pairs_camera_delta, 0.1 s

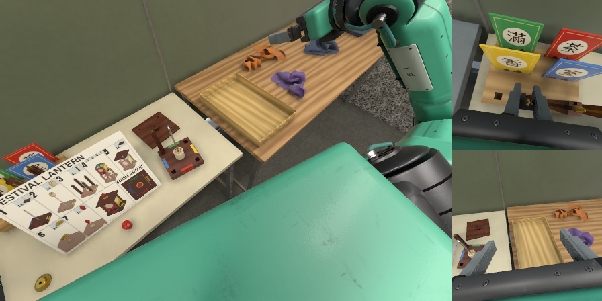R 160 -297 433, -40 -34 85, 79 -60 13, 110. L -828 146 636, -38 8 92, 74 -57 36, 20. Base. Camera 799, 0 -54 -84

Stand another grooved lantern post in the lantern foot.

R: position x=+0 y=+0 z=+0 rotation rx=+0.1 ry=-0.1 rz=+0.0 | L: position x=+4 y=-20 z=-32 rotation rx=-0.5 ry=+0.5 rz=-0.3 grip=-20 | base forward=+0 left=+0 turn_left=+0.0
